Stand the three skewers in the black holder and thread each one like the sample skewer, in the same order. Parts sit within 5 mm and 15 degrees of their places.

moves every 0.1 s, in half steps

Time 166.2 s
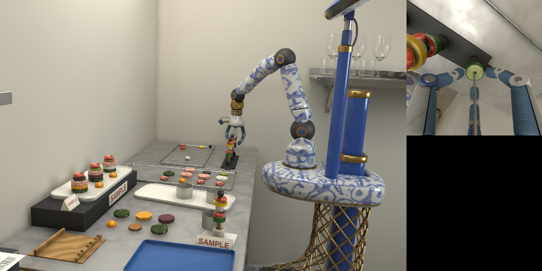C510 R543597731500600500513500599040t500471646i527516646m480512645e591486686

R500490500i502500500m493503501
R500458500i500499500m495502501
R500426500
R500406500
R491406505t500498500i501501500m497502500
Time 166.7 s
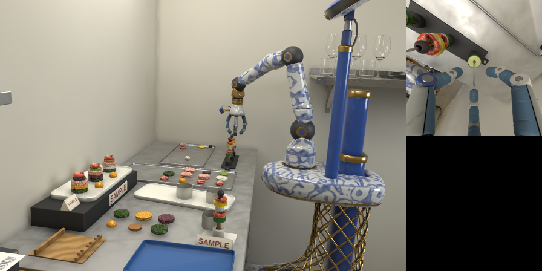C510 R543580732499600500513500599048t500468646i528516647m473516646e599484683

R467424514500504500500
R442454528502508500500t500498500
R422498537504512503500
R414530540503512505500
R411542541503512505500
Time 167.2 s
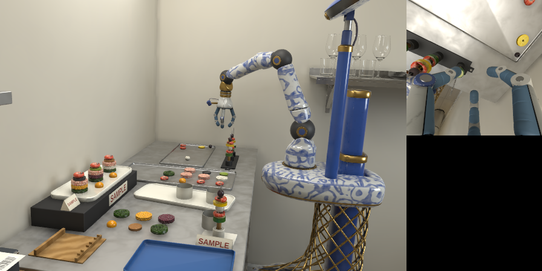C510 R527575739498600502520498598053t500465646i529517647m470517646e587487687

R411542543505512505500
R413542543505512505500
R413542543505512505500
R411544543505512507500
R411544543507512507500
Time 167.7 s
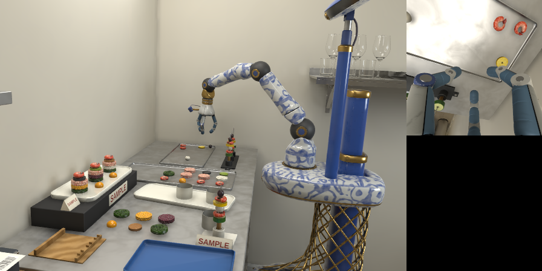C510 R503586751495600506532496595053t500465646i530517647m470517646e565502696

R413542543507514505500
R411542541505514505500
R411544543505512507500
R415542542505510507500
R431534534505510505500
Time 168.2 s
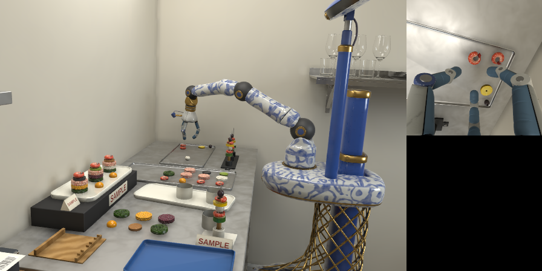C510 R477598764493599511544493590053t500465646i530517647m470517646e548527707

R449526525503508505500
R473514514
hold
hold
R495526503
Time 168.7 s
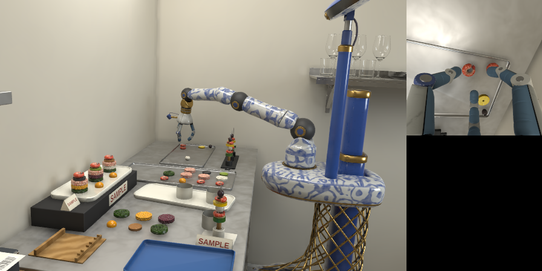C510 R472602766491599512546493588053t500465646i530517647m470517646e545540712

R492552509
R494558509
R499546504
R500526500
hold
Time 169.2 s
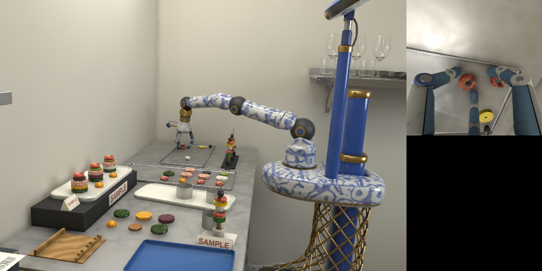C510 R471613767491599512546493588053t500466646i530517647m470517646e544546713

hold
Rt500502500i498498500m502499500
Rt500508500i493496500m507496500
Rt500512500i490494500m510494500
Rt500512500i489494500m510494500
R500500500t500502500i499499500m501499500
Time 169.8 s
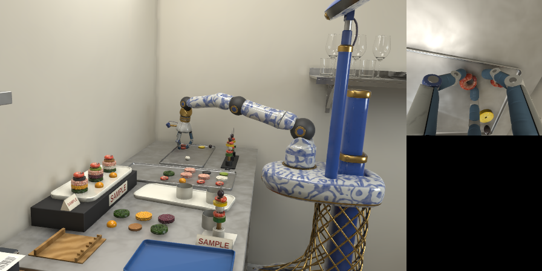C510 R471613767491599512546493588034t500475647i520511647m477514647e544545713

Rt500502498i498499498m504497498
R500496500t500503497i497498497m505495496
R505466497t500506498i494497497m508494497
R512434492m506494498
R532422481
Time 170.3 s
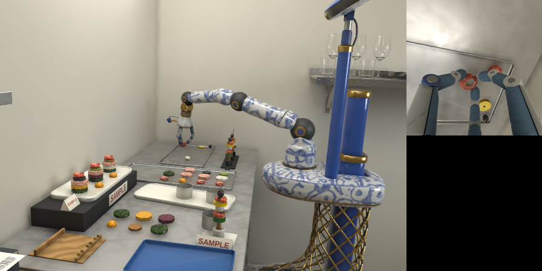C510 R473604766491599512546493588029t500475646i515509644m479514646e545540712

R552422471
R567426463
R574432462
R576436463
R576436463
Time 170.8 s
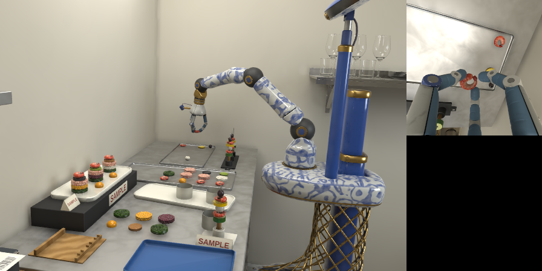C510 R492585756490599513546493588029t500476646i515509643m479514646e558509698

R576436463
R576436463m505493497
R576438461
R578442459
R583452458
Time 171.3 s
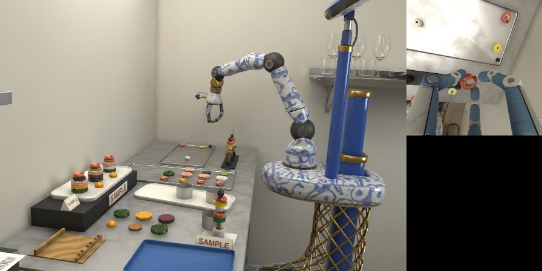C510 R513568745490599513546493589028t500475646i515509643m479514646e579491687

R587460457m504493498
R589468455
R587478457
R576488463
R558494472
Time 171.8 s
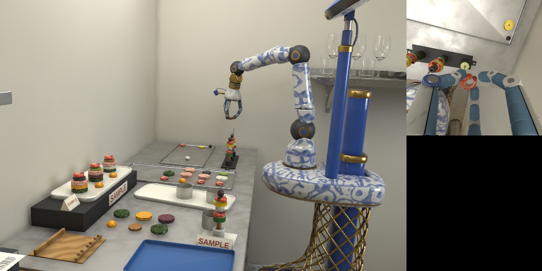C510 R536562733490599513546493588029t500475646i515509643m478513646e605482679

R531496485
R509498495
hold
hold
R501528504
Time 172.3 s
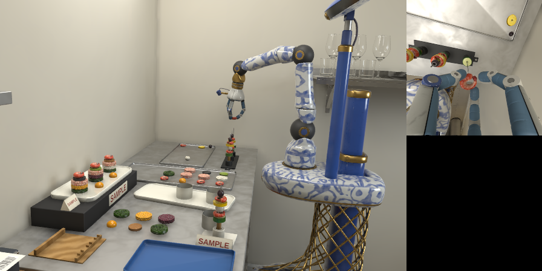C510 R538561732491599513546493588029t500475646i515509643m478513646e610482679

R503558507
R503558507
R502550502
R500564500
R500584500
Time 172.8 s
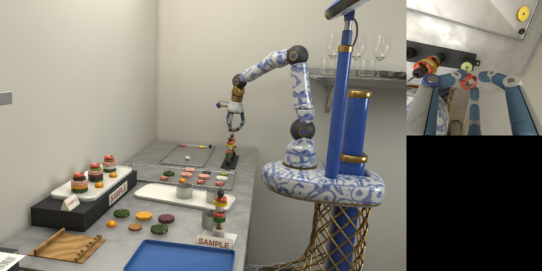C510 R538580733492599513546492588029t500475646i515509643m478513646e603483680

R500592500m504492498
R502586500t500504498m503494498
R502552498t500501499m501498499
R500520498t500499500i501500500m500501500
Rt500499500i501501500m500501500
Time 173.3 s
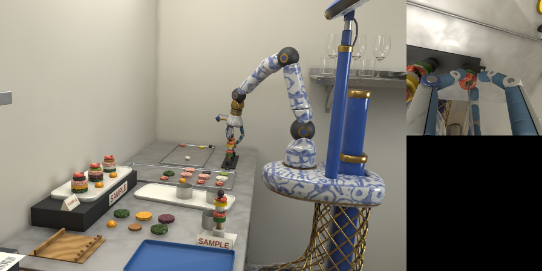C510 R539596733492599513546492588031t500474646i515509643m477514647e594485682

Rt500498500i502501500m499501500
Rt500498500i503502500m498501500
Rt500495500i507504501m495503500
Ri509505502m495502500
R500488500i508505502m497501500
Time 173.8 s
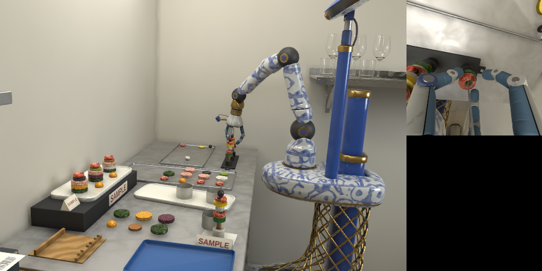C510 R539595733492599513546492588044t500469646i523513645m472517647e594485682

R500456500i506503502
R500424500i504502501
R500404500
R492400497t500504500i498499501m503498500
R472410487498500498500t500505500i497498501m504497500
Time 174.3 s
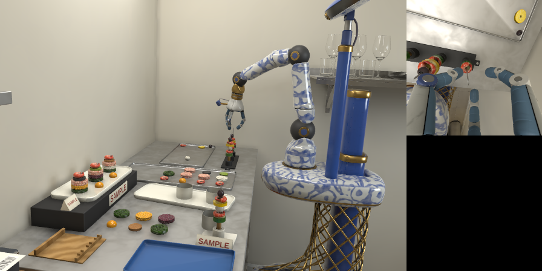C510 R537572732491599513546493588045t500470646i526515647m473516647e605482680

R447432476496500497500i496498500m504497500
R423472466494500497500t500504500i496498500m504497500
R408508457495500495500t500503499i496497498m504498498
R408536457495500495500t500500501i499500500m501500500
R414554458494500497500t500501500i498499500m502499500
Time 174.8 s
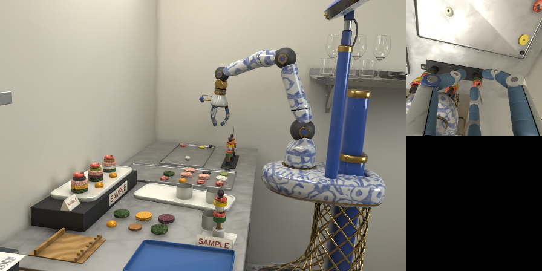C510 R515572722496600508546495589035t500474647i522513646m478513646e590486679

R420564461494500499500t500504498i494497498m506497498
R423566462494500499500t500501500i500500501m500500501
R423568464494500499500i501501501
R423568464494500499500t500498501m497501501
R421570464494500499500
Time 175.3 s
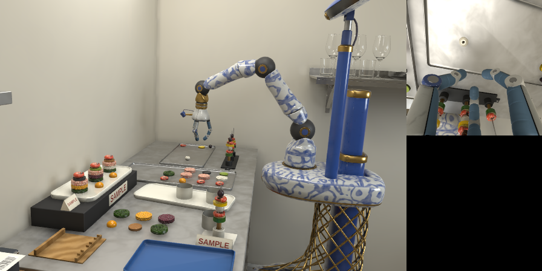C510 R494590712499600503546498589033t500475646i521512647m478512647e567497679

R427566467494500499500i501500500
R438556471496500499500
R455540478496500499500
R477520490
R494506499
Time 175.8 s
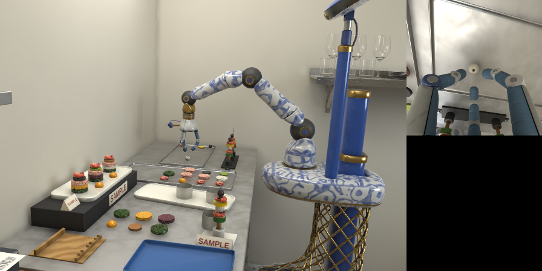C510 R482601706501600499546500589034t500475646i522512647m478512646e553509680

hold
hold
R500526500
R500554500
R500558500
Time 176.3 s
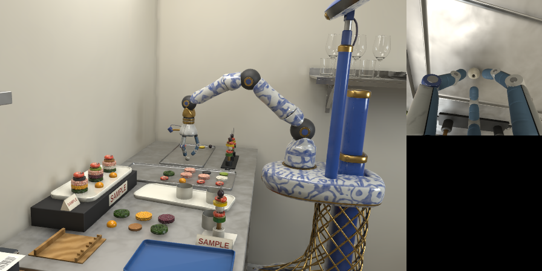C510 R482609706500600499546501589034t500475646i522512647m478512646e552511680

R502546500
R502526500
hold
R500500500
Rt500502500i497499500m502499500
Rt500505500i495497500m504498500
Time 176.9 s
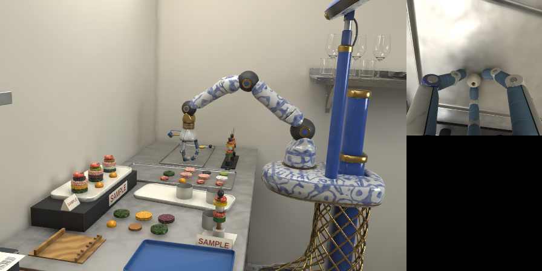C510 R482614706500600499546501589034t500475646i522512647m478512646e550513680

hold
Rt500505500i495497500m504498500
Rt500505500i495497500m504498500
Rt500505500i495497500m504498500
Rt500501499i497498498m502499499
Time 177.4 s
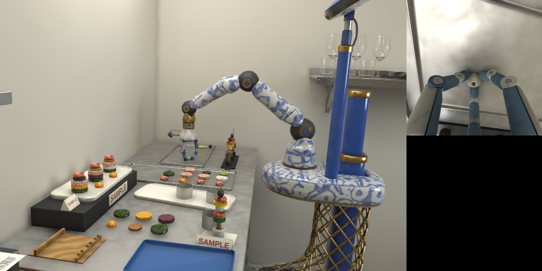C510 R482613706500600499546501589022t500482647i516509648m483510647e550513680

Rt500504498i493496496m506496497
R502496500t500505497i492496495m507496496
R504466503i493496497
R509434504i494496497
R532424514
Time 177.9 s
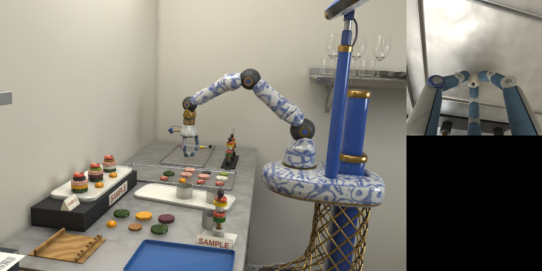C510 R483606706500600499546501589020t500482646i515509646m484509646e553510680

R557426524
R572434531
R579440534
R581446535
R581446535
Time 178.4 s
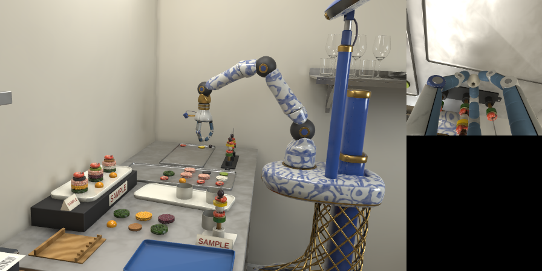C510 R502588714499600499546501589020t500482646i515508646m484509646e571495681

R581444535
R581444537
R581444535
R583444535
R583446535
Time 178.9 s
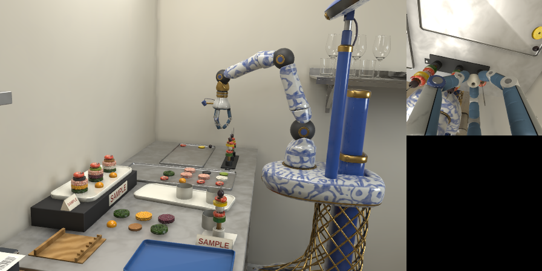C510 R524572724499600500546501589020t500482646i515508646m484509646e591486681

R579446534
R566454530
R549466523
R528482513
hold
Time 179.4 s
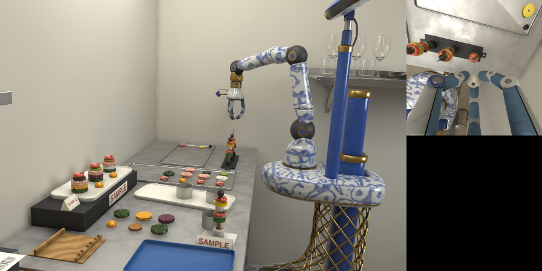C510 R540562731499600500546501589020t500482646i515508646m484509646e603483681

Rm505496498
hold
R500504500
R500526502
R498550502
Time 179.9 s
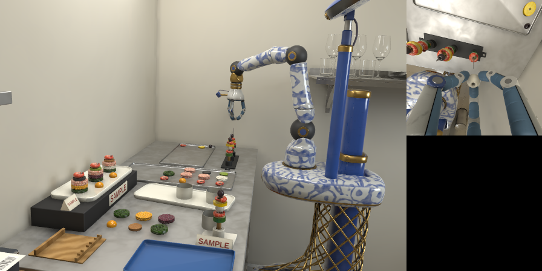C510 R540564731500600500546500589020t500482646i515509646m483509646e602483681

R498554502
R500548500
R502556500
R500570500
R500578500
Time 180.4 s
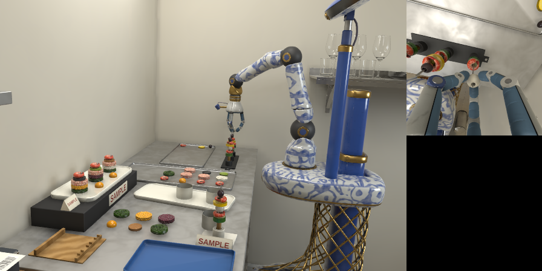C510 R540581731500600499546500589020t500482646i515509646m483509646e596484683

R500576500t500504498i496497498m504498498
R500550500t500501499i499499499m501499499
R502520500t500499500i501500500m499500500
Rt500499500i501501500m499501500
Rt500498500i502501500m498501500
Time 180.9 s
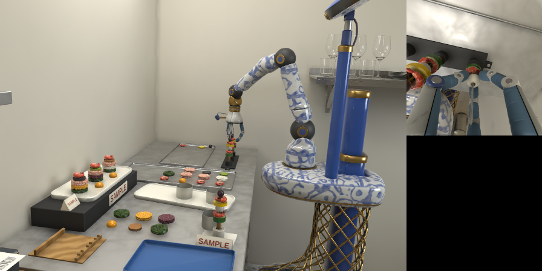C510 R540593731500600500546500589023t500480646i516509647m482509646e591486684

Rt500498500i502501500m498501500
Rt500498500i502501500m498501500
Ri503502500m499501500
R498484500t500499500
R498450500
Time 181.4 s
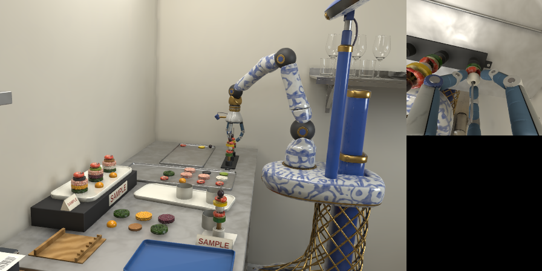C510 R540591731500600500546500589028t500478646i519511647m480511646e592486684

R500420502500498500500
R495402507500496500500
R479422525500492500500t500494500i505502500m496503500
R454476551500482500500t500491500i508504500m492505500
R437522568500474498500t500492500i507504500
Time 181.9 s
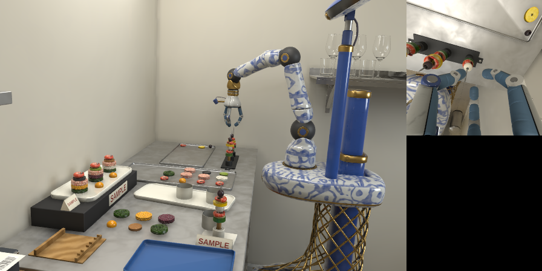C510 R535573737499600500539500592038t500472646i523513647m477513646e593485684

R434544574500472500500
R436550572500472500500
R436552574500472500500
R434554574502472502500
R436554574502472502500
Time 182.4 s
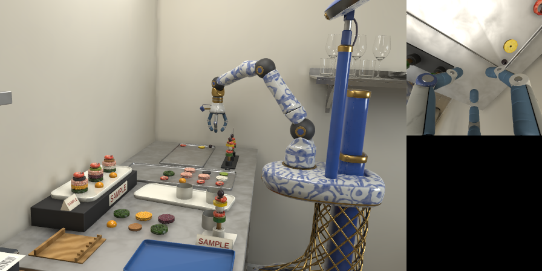C510 R517586757501600499513501599047t500468646i527516647m472516646e570500699

R436554572502472502500
R436554572502472502500
R441550567502474502500
R451542556502480502500
R467530539502486502500
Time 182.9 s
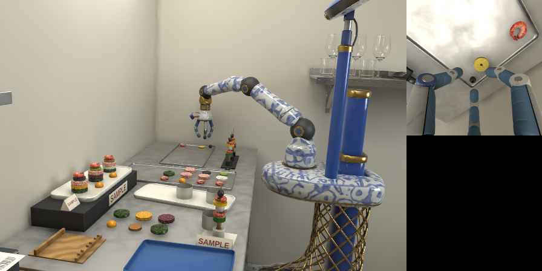C510 R502598774501600499491501600048t500468646i528516647m472516646e557523717

R483516517
hold
hold
hold
R500526500
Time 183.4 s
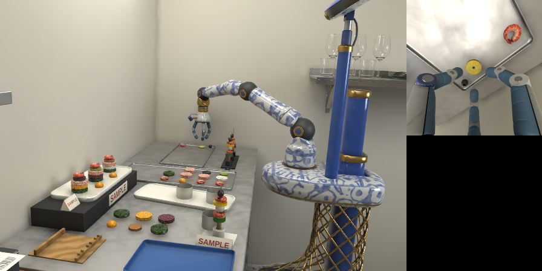C510 R499601777500600500487500599048t500468646i528516647m472516646e555527719

R500554500
R500558500
R502546500
R502526500
R500508500
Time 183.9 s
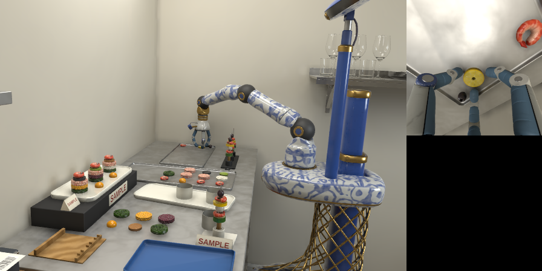C510 R499613777500600500487500599048t500468646i528516647m472516646e554531720

hold
Rt500502500i498499500m502499500
Rt500505500i496497500m504498500
hold
Rt500504500i496498500m504498500
